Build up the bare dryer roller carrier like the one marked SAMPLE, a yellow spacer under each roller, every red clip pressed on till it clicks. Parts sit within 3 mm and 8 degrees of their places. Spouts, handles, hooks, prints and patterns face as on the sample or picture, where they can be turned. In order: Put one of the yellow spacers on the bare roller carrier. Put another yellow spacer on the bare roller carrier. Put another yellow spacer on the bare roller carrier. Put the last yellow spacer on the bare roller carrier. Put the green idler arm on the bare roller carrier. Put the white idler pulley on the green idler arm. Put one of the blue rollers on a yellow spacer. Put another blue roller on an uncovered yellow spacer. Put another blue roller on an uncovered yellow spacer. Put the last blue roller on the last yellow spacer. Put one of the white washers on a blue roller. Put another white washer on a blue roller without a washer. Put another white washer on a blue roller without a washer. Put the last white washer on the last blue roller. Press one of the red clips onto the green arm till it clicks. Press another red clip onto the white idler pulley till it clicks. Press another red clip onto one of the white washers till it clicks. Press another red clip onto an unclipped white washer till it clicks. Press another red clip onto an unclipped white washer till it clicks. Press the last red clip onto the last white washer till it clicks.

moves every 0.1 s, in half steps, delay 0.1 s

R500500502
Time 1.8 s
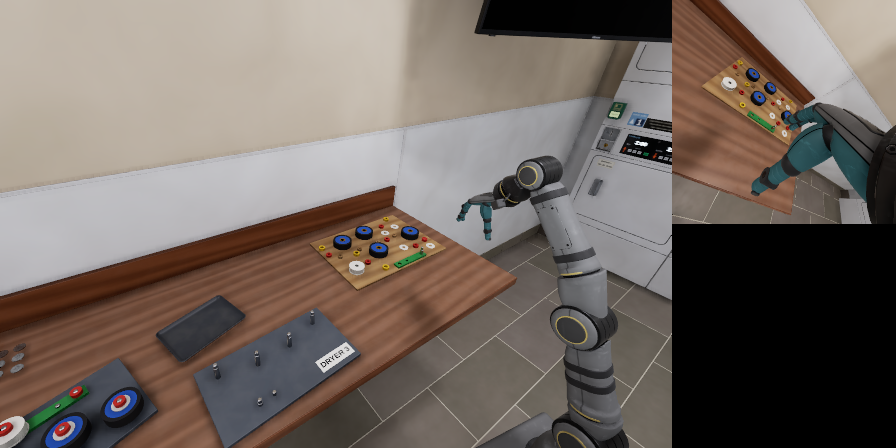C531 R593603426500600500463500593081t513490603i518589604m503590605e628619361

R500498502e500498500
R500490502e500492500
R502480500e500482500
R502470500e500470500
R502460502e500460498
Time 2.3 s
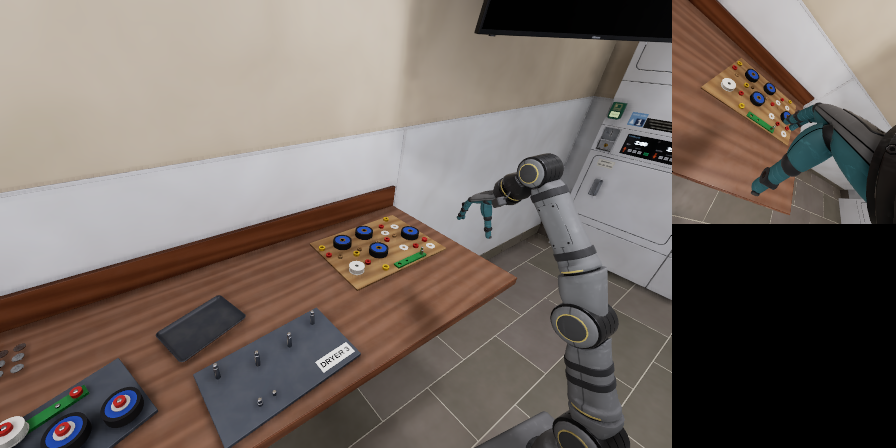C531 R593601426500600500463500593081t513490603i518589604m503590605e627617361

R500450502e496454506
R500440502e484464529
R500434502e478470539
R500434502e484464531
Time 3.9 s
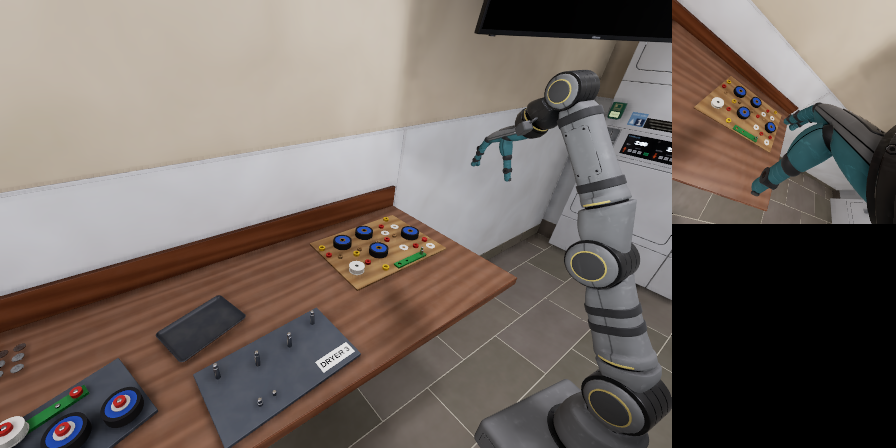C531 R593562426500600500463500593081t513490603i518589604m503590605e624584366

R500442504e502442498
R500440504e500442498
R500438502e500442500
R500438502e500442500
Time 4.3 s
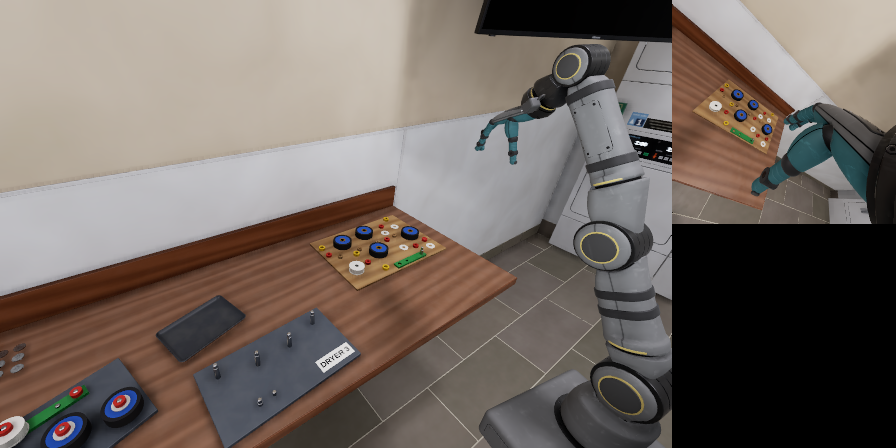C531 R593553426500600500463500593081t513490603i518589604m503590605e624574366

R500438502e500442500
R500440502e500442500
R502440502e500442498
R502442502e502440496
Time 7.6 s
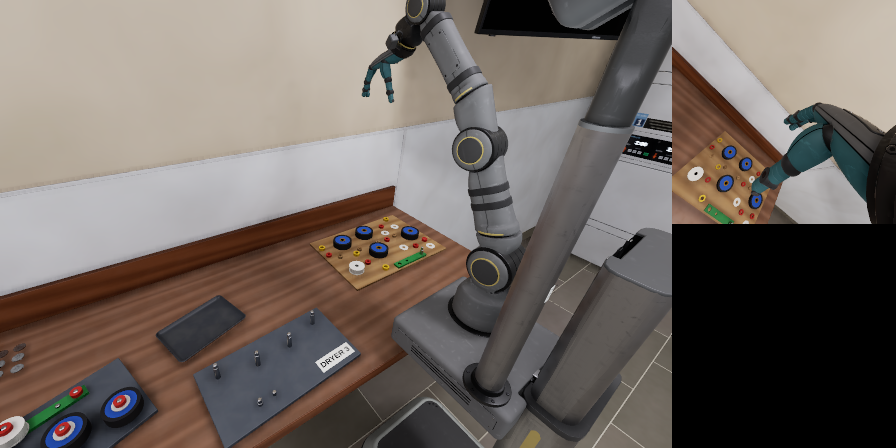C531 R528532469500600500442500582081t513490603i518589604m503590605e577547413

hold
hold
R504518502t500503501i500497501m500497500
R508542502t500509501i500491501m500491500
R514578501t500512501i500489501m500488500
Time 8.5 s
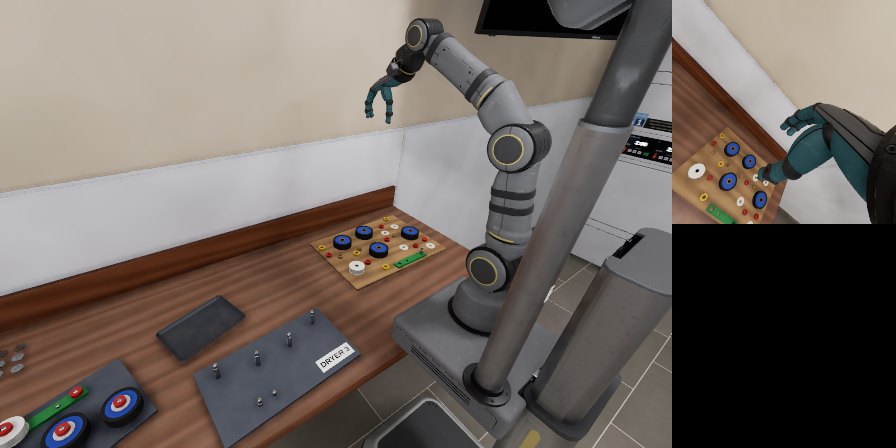C531 R531547469500600500442500582058t513504605i518574605m503575605e590541397

R524648501t500504500m500496500
R524646503i500496500
R524646503i500499500m500499500
R524646501t500508499i500495499m500498499
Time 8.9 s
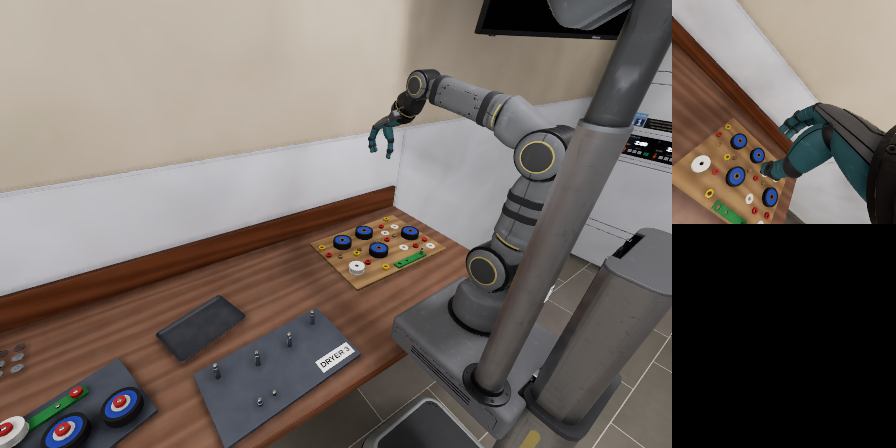C531 R535572469500600500442500582048t513509605i518570606m503570605e597541387

R524646501t500502500i500499500m500499500
R524644501t500508499i500495499m500496499
R524644501t500497500i500502500m500500501
R524644501
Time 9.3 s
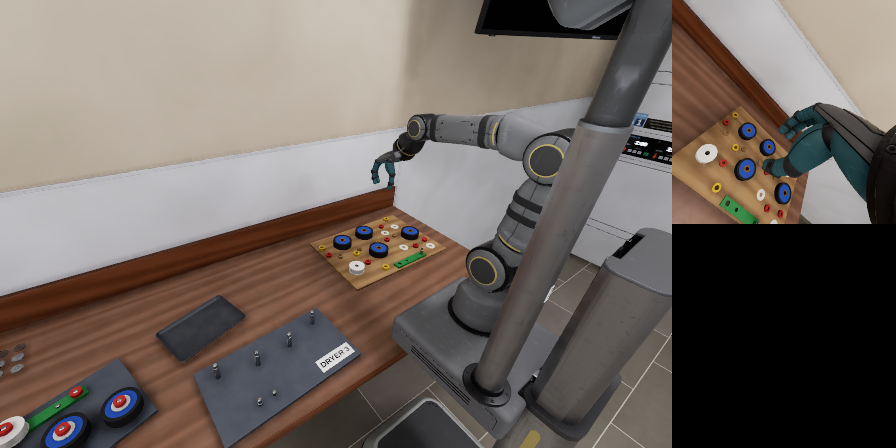C531 R539596469500600500442500582042t513513604i518567605m504568605e599541384

R524644501m500501500
R522644501
R520638501
R516610501
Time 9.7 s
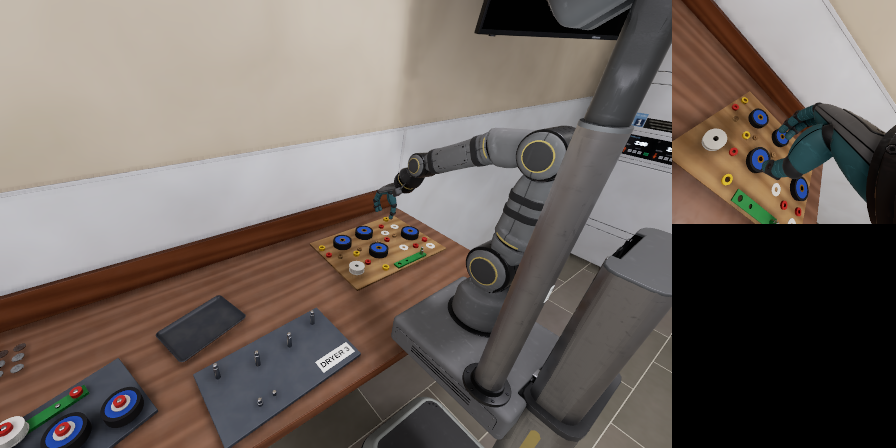C531 R542620469500600500442500582045t513511604i518569605m504568605e597541388

R514576501
R510548501
R508538502
R506538502
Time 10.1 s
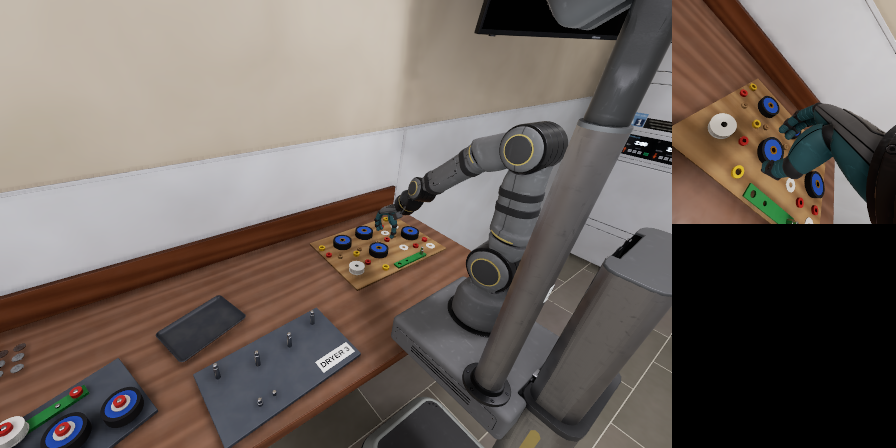C531 R545636469500600500442500582045t513511604i518569605m504568605e593541396

R506540502
R506540502
R508540502
R508544502e472506526
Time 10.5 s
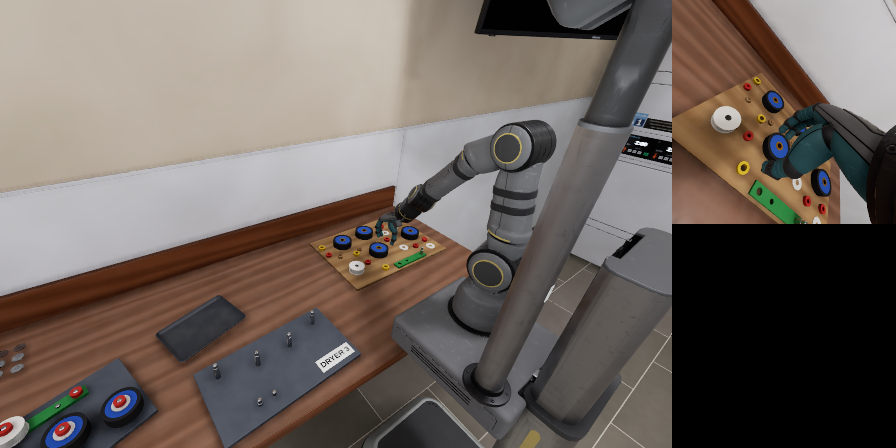C531 R546643469500600499443501582045t513511604i518569605m504568605e590541400

R508548500e462506528
R506550502
R508558507
R511556509
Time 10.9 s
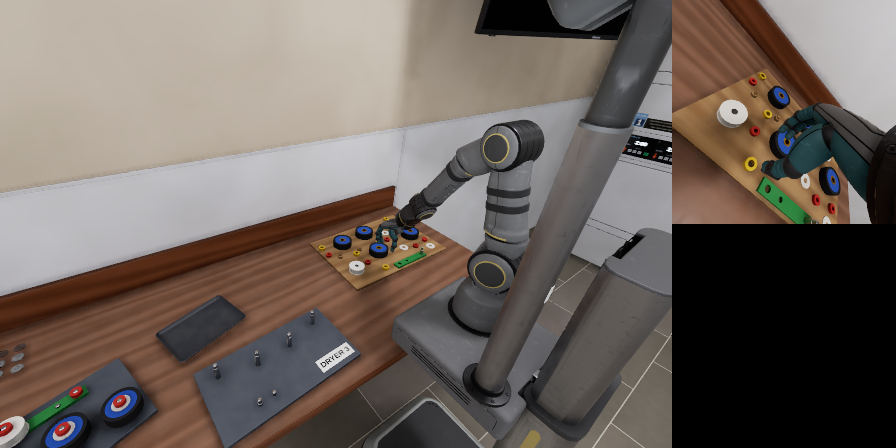C531 R547649468499600498442501581045t513511604i518569605m504568605e586542403

R508558506
R508570504
R506570502
R504562502
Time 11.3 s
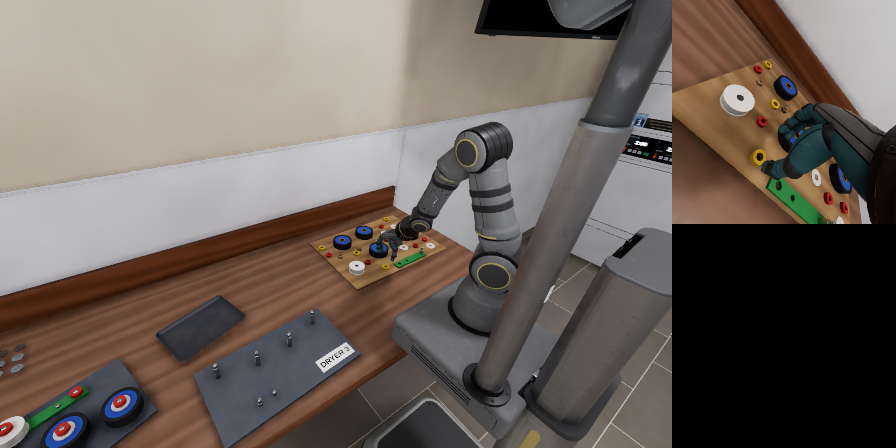C531 R548660469500600500442500582045t513511604i518569605m504568605e574546409

R502540502
hold
hold
hold
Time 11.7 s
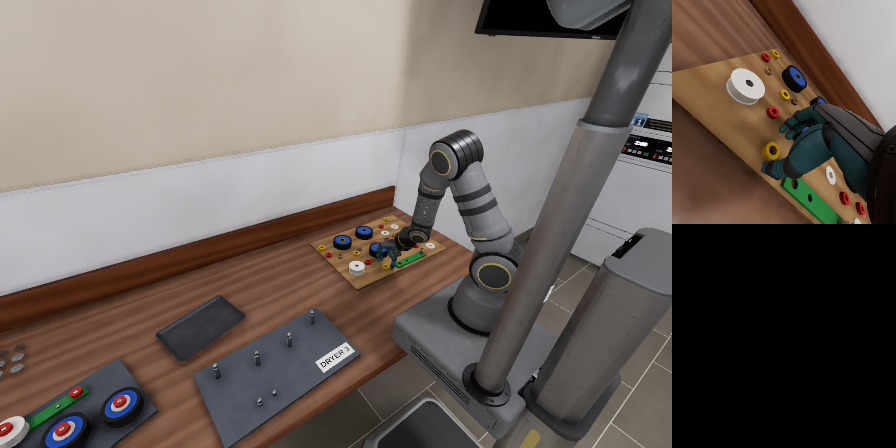C531 R549668469500600500442500582046t513511604i518569605m504568605e565552414

R504510500
R506520502
R506526502
R502524502
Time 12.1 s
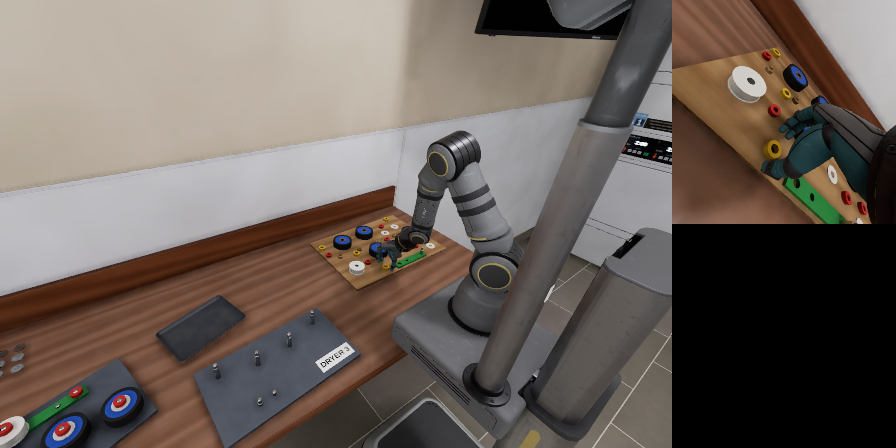C531 R549670469500600500442500582046t513511604i518569605m504568605e564553415

hold
R500508500
Rm500501501
hold
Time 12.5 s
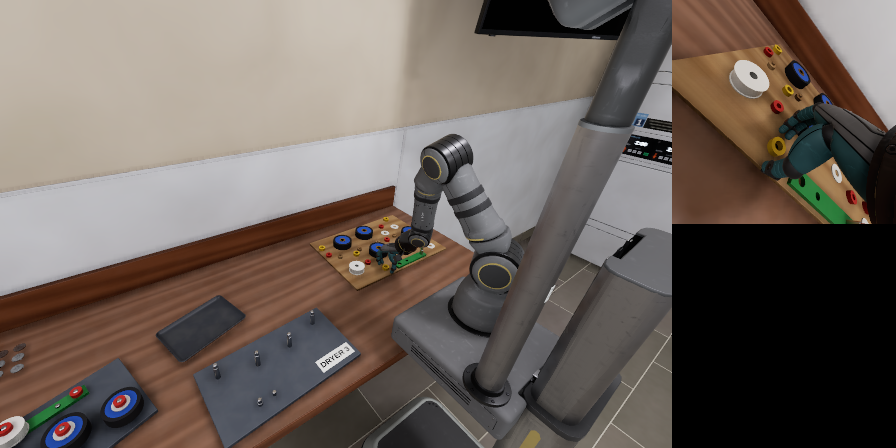C531 R549672469499600501443499582045t513510604i518568605m503568605e562555416

Ri500500501
hold
R502506500i500494500m500495500
R502500500t500501500i500489500m500490500
R502498500i500488500m500488500
Rt500501500i500488500m500488500
Ri500493499m500495500
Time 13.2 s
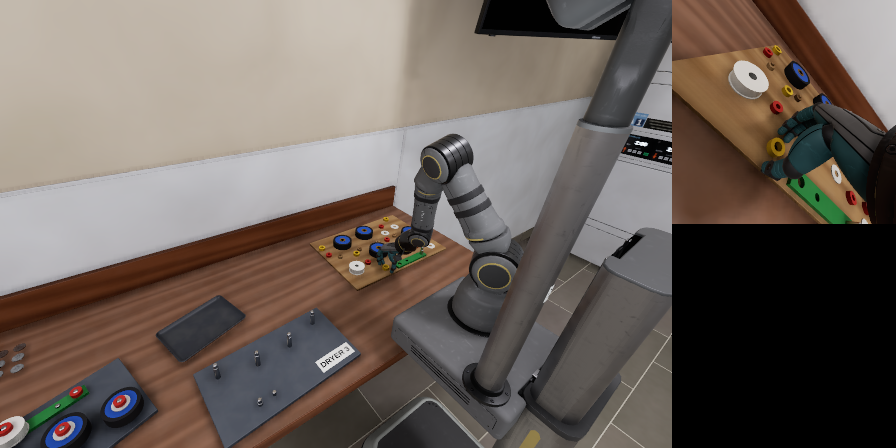C531 R549672469499600501442499582038t513510604i518563606m503560605e562554416

Ri500493499m500496500
R500500500t500506500i500497499m500500499
Rt501510499i500495499m500499499
Rt500503500i500499500m500499500
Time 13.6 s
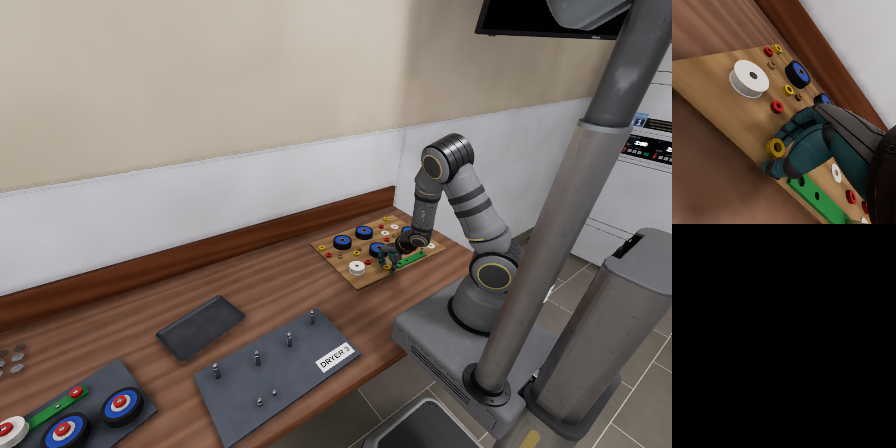C531 R549672469500600500442500582030t513511604i518554605m503553605e562554416

Rt500505500i500499501
R500490500t500508501
R498478498t500503500
R483460489500498500500t500507499i500495499m500497500
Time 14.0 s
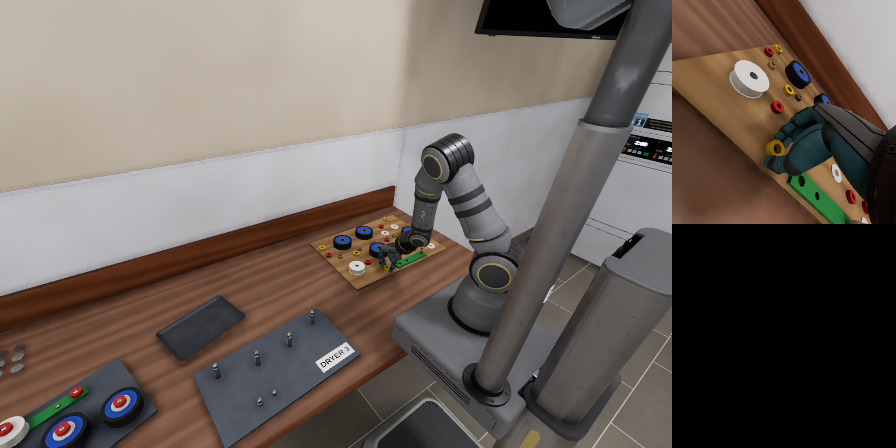C531 R549671469500600500442500582021t513519604i518553605m503553605e563554415

R462448474500494500500t500509498i500492497m500496499
R437444454500490500500i500492497
R414450437500486500500t501511498i499491498m500496499e522470429
R399460424498482500500i499492498e503482426
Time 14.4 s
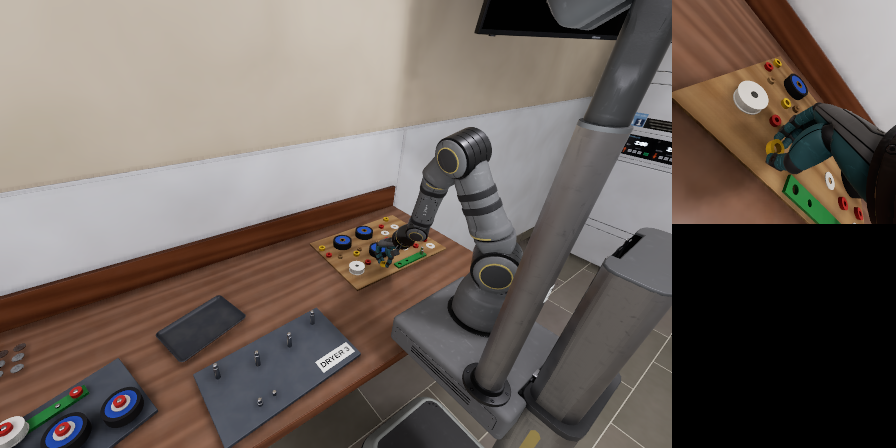C531 R544664465500600500440500580017t512521604i518551605m503551605e569548409

R393468416498478500500t502511497e491492426
R392474412500474500500e492496432
R394476408500472500500e496498438
R398476404500472500500e499500444
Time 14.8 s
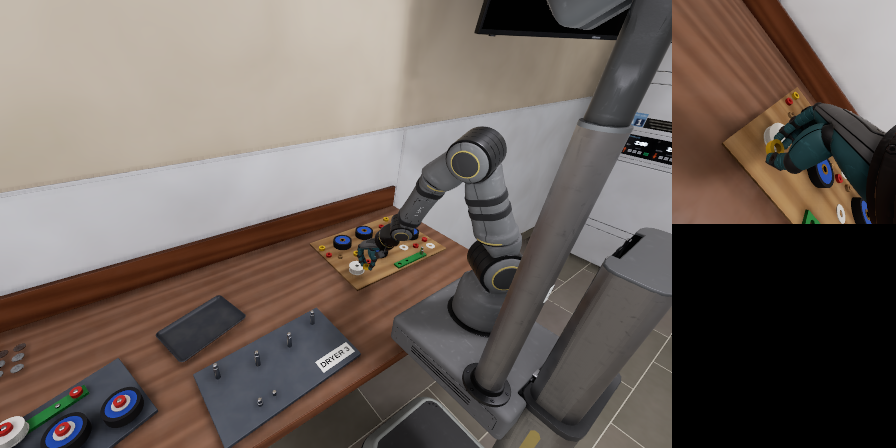C531 R527658452500600500431500573016t513522604i517551606m503550605e569546396

R402474402500472500500e503500452
R406474400500472500500
R409474395500472500500
R413476393500474500500
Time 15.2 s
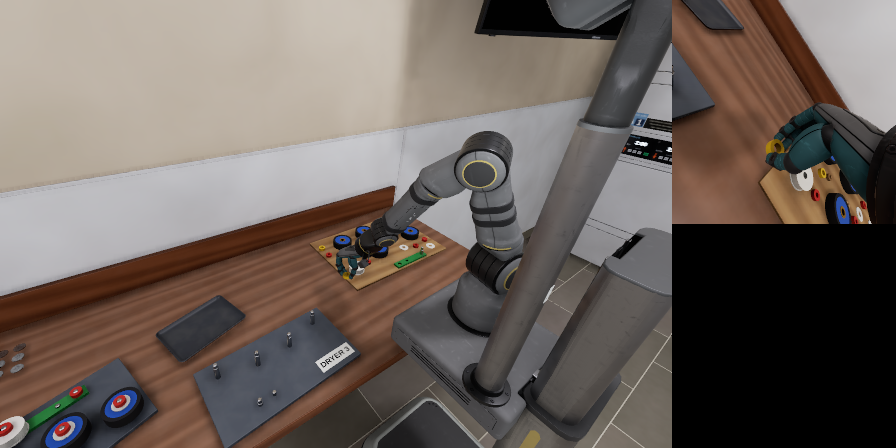C531 R510654435501600500421500561016t513522604i517551606m503550605e569546388

R417476391500474502500
R424484396498478502500
R432498406498482502500
R447514425498488500500
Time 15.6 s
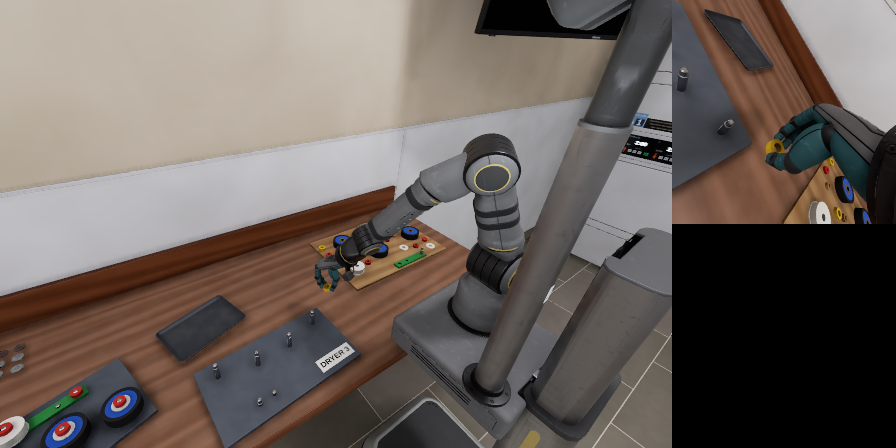C531 R496650417500600501412500548016t513522604i517551606m503550605e570546384

R463526448
R480532473
R491530489
R498522498
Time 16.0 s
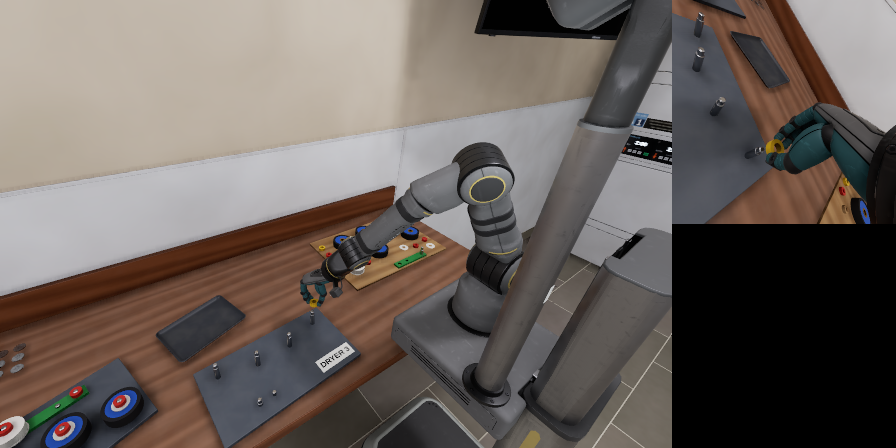C531 R489653406500600500410500544016t513522604i517551606m503550605e564549379

R500512502
hold
hold
hold
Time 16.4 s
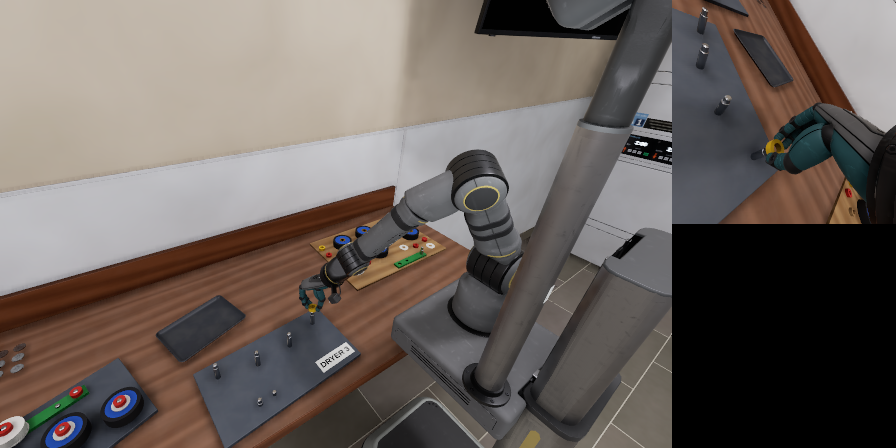C531 R488656405500600500410500543016t513522604i517551606m503550605e562551377

hold
hold
R502498504
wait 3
R500502504
R498506506
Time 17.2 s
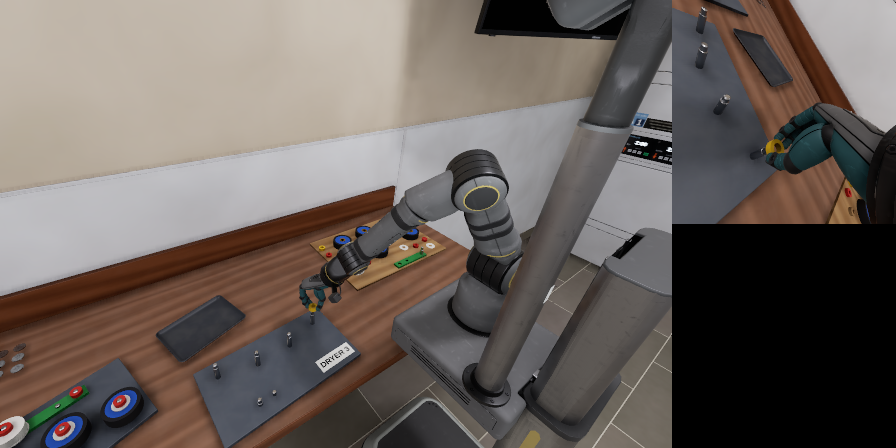C531 R488656406500600500410500544016t513522604i517551606m503550605e562551377

R496514506
R498522504
R498528502
R500532502
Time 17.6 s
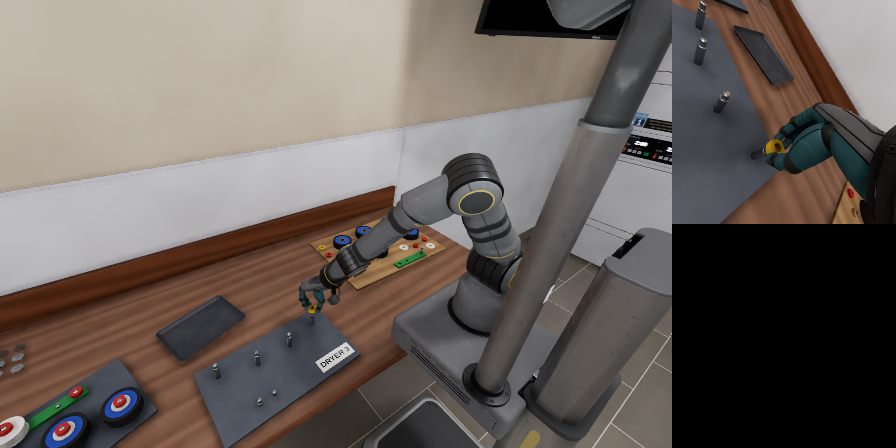C531 R488659406500600500410500544016t513522604i517551606m503550605e560552376

R500540502
R502548502
R502550502
R502544504t500511498i500491497
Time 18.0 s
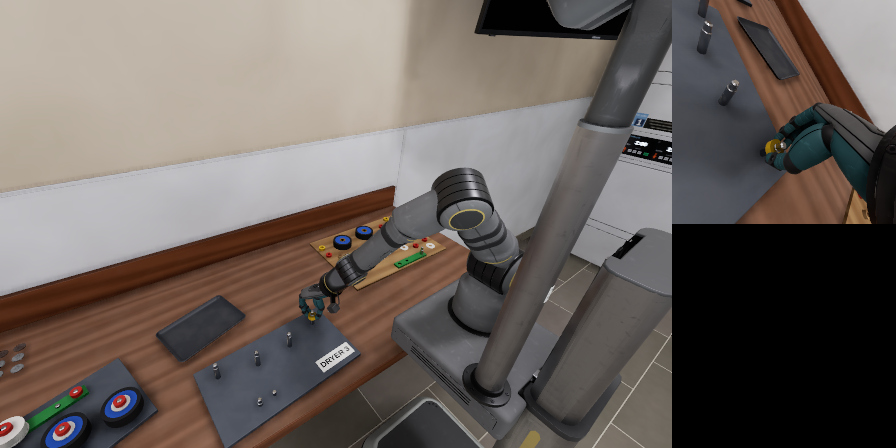C531 R488666406500600500410500543016t513521604i517551606m503550605e555557372

R500528504
hold
hold
hold
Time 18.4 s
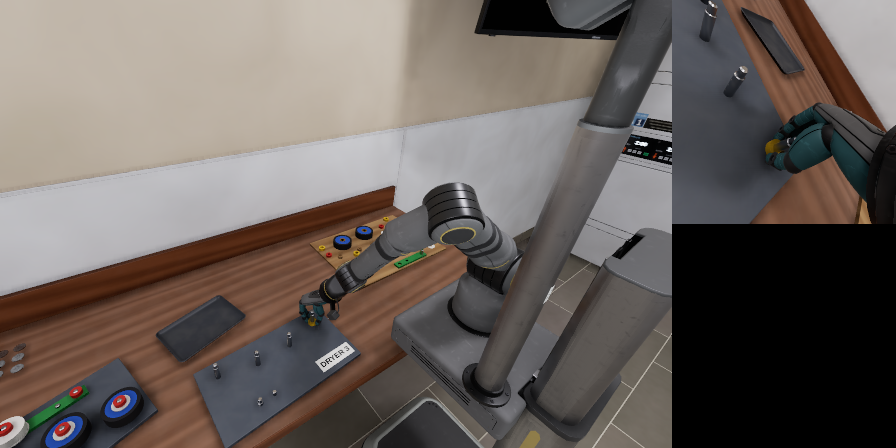C531 R488671406500600500410500544016t513521605i518551606m503549605e552562368

R502500502t500509498i499494498m500499499
R502496502t500503500i500498500m500499500
R502482502t500499500i500501500m500501500
R502462502t500499500i500501500m500501500
R500436502t500498500i500502500m500502500
R502420508t500498500i500502500m500503500
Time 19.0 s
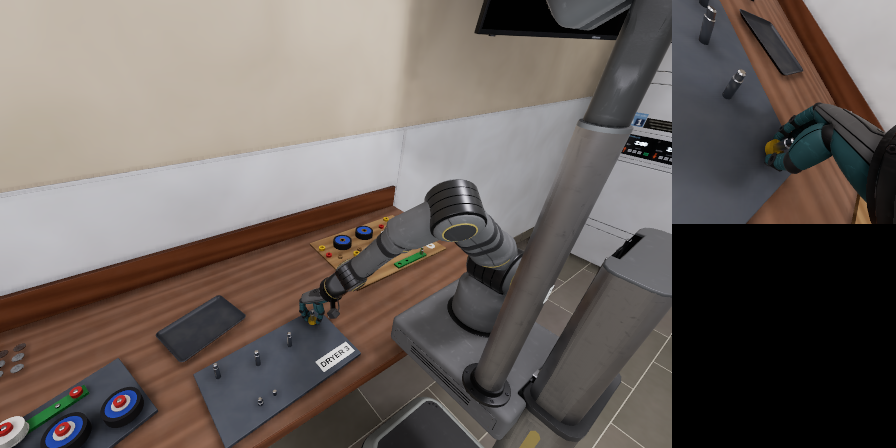C531 R488668406500600500410500544019t513519605i518552606m503550605e553560369

R502420528t500495500i500507500m500507500
R503432556t500491499i500513499m500514500
R505456590500498500500t500490499i500514499m500515500
R505476616t500494499
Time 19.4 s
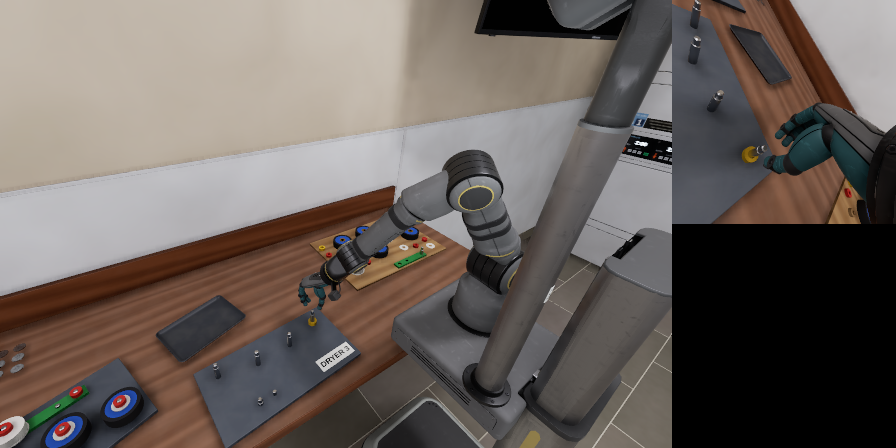C531 R488656410500600500410500544030t513515605i518559606m503557605e561551380

R508494632t500498500
R508506638
R511512640500500500500
R511512642
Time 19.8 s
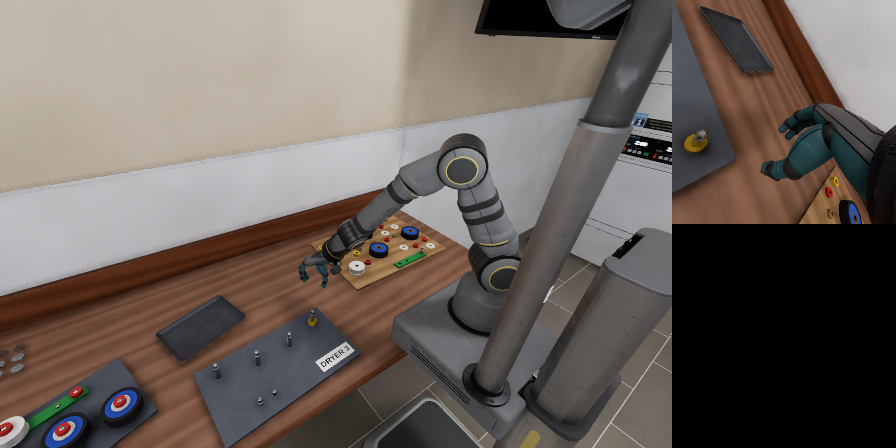C531 R489653429500600500410500543046t513509604i518569605m503568605e563549399

R511510642500500500500
R509508642
R509508640e556562631
R509508640e555572617
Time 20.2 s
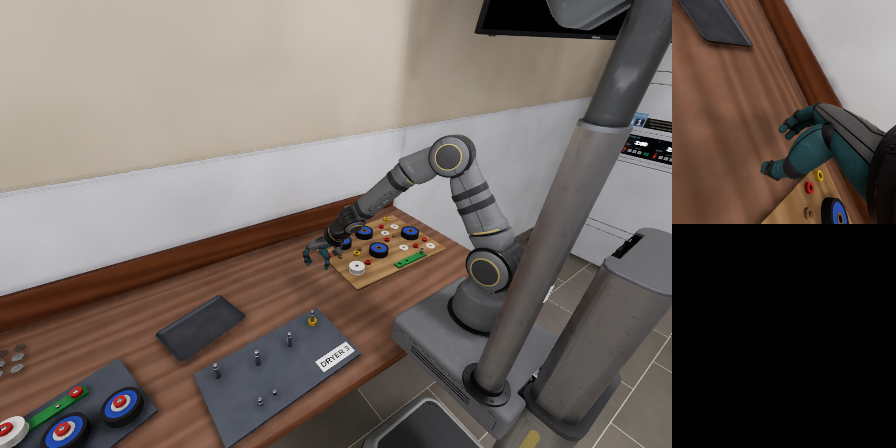C531 R490656452501600500409501542046t513510604i518569605m503568605e568555424

R508510638e557584607
R508512638500498502500e556598599
R508518634e549610587
R510524626e536616572
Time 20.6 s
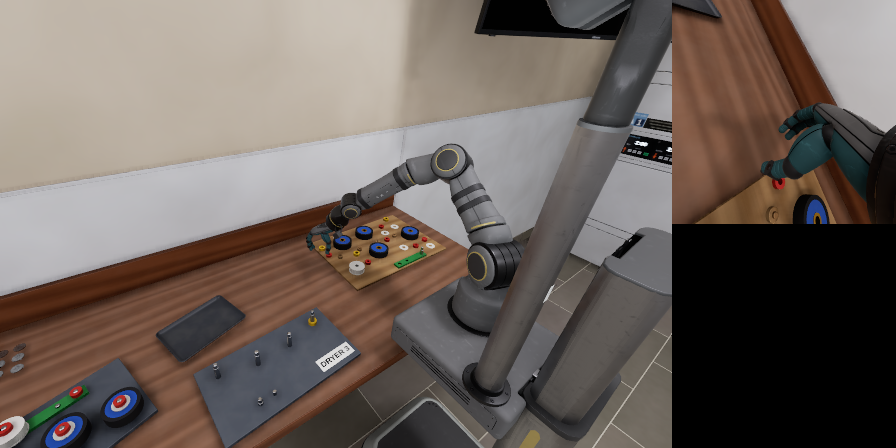C531 R490657476501600500409501542046t513510604i518569605m503568605e577569443

R508538602e523610553
R507548574e517610541
R503552544e510586525
R501546522
